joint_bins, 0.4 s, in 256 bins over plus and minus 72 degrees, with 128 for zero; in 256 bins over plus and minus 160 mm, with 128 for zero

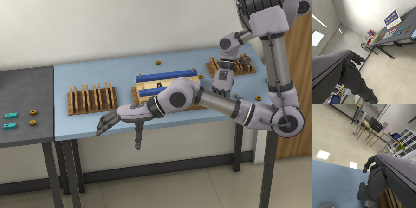R joints -49 10 111 50 -56 -94, 57 -210 29, 0 0 -100, 27 96 0, 17, tips 16 24 108, 23 69 110, 5 44 74, -11 40 66, -27 38 60. L joints -20 18 130 0 -50 0, 432 342 310, 41 23 -89, -91 21 -36, 96, tips 15 12 123, 26 -105 124, 5 -106 125, -16 -106 122, -40 -102 103. Torso joints 658. Base. Camera 282 1489 1264, 3 -81 -59, -100 -1 -3

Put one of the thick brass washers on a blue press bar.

136 136 125 127 98 100 45 128 128 128 128 128 128 128 128 128 128 128 128 128 128 128 128 128 128 128 128 128 255 128 128 128 128 128 128 128 128 128 128 128 128 128 128 128 128 128 128 128
